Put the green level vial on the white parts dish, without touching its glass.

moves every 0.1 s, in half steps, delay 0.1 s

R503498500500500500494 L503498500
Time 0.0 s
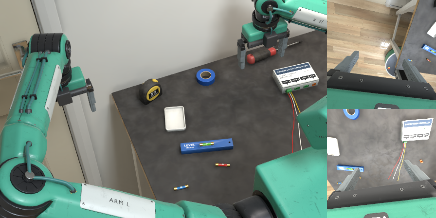C549 R550766523500600500594500535110e637746517 L426748463500600500593500536110e430688370

R491504488500502500500e494492501
R473512472500504500487e486474502
R454520455500506500500e475454504 Le501496508
R438530443502510501489e462444501 L502498497e502498507
R431538436502512501500e446464499 Le501502506
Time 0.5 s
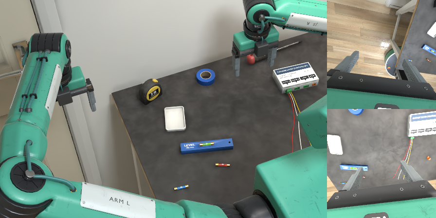C549 R543769517500600500595500532082e634740517 L426748463500600500593500536110e430687370

R429542435500512500488e428494496
R429546435499512502500
R430548437499512502489
R434556441500510500500
R439562442502510501500
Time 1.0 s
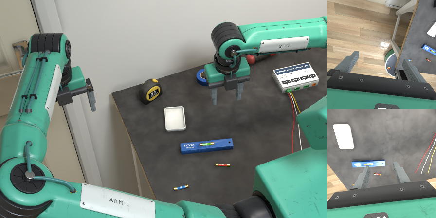C549 R523782499501600500598499521058e616738516 L426748463500600500593500536110e430688370

R448568449500510503500
R460570460499510502500
R475566474500508500500
R485554486502506501500
R495534494
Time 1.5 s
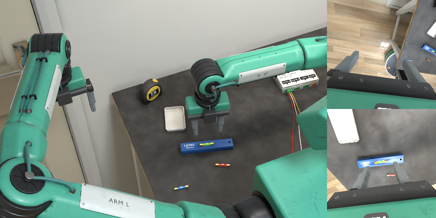C549 R512800489501600500599499512058e602748512 L426748463500600500593500536110e430688370

R500512497
hold
R504498498500502500500
hold
hold
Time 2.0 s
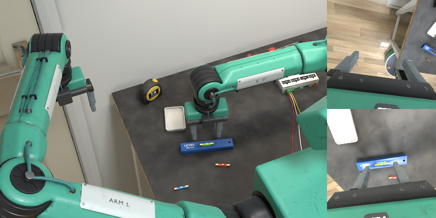C549 R511804488500600500599500511058e601750511 L426748463500600500593500536110e430688370

hold
hold
hold
R506496499
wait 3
R499514494500502500500
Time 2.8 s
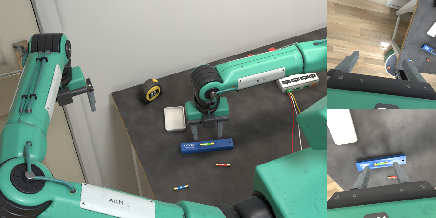C549 R512803488500600500599500511058e602750512 L426748463500600500593500536110e430688370

R499530492500504500500
R500534493500504500500
R502526497
R504518498
R503510500
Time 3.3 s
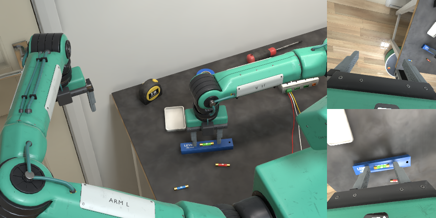C549 R511810487501600500600499508058e601754511 L426748463500600500593500536110e430688370

hold
hold
R503498500502500501476
hold
hold
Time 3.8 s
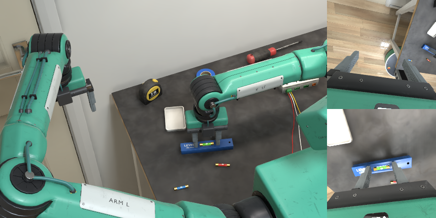C549 R511811487500600500600500508052e601754511 L426748463500600500593500536110e430688370

hold
hold
R501498498500500500492
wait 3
R503486500
R503474500499504502500
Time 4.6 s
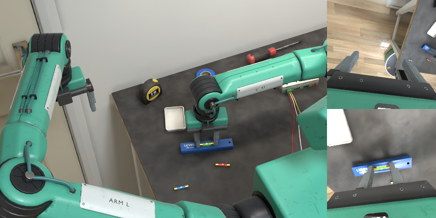C549 R511811487500600501600500508039e601754511 L426748463500600500593500536110e430688370

R495464506499520502500
R487460518500538500500
R472464534500554500500
R460472550500566500500
R454482558502570501500
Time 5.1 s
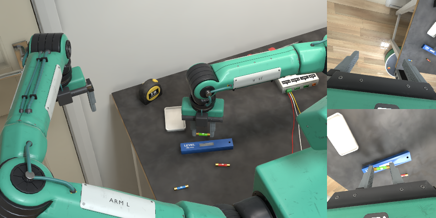C549 R508803491500600500598500482039e599750511 L427748463500600500593500536110e430688370

R453490560502570501500
R454500558502570501500
R454508558502570501500
R458518553503568502500
R465526546503562502500
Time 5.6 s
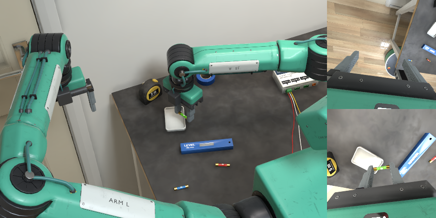C549 R494802507501600499567499425039e588749506 L426748463500600500593500536110e430688370

R479532532502550501500
R488532516502536501500
R496520505502520501500
hold
hold
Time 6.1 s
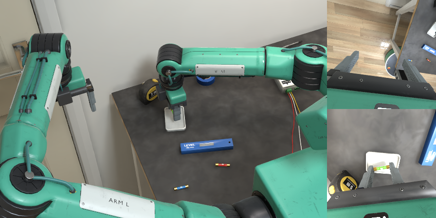C549 R488809515500600500531500405039e581752501 L426748463500600500593500536110e430688370

R503498500
R503500500
R504508495
R506516492
R506518495
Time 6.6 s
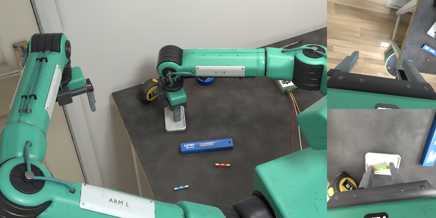C549 R488811514500600500531500405039e581753502 L426748463500600500593500536110e430688370

R504516498
R503510500
R502504497
R504500498
hold
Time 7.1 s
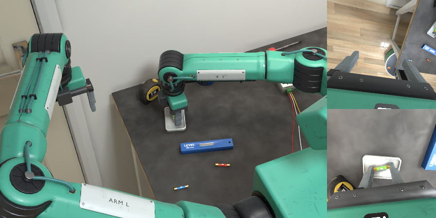C549 R489814514500600500531500405039e582755501 L426748463500600500593500536110e430688370

R503498500
hold
R501498498500502500510
hold
hold
hold
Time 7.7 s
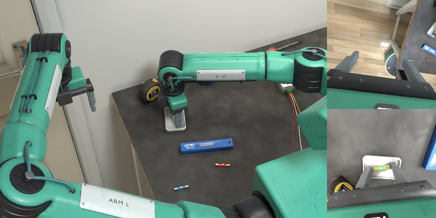C549 R489814514500600500530500405049e581755501 L426748463500600500593500536110e430688370

R503494500
R503476500
R503452500500500500512
R501426498
R502410497500500500534
R502412497
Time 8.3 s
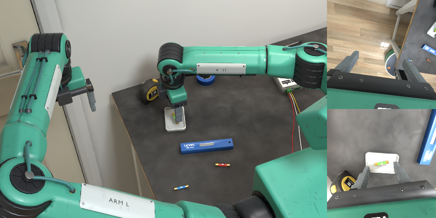C549 R489805514501600500530500405061e582750502 L426748463500600500593500536110e430688370

R503428500
R503460500
hold
hold
hold
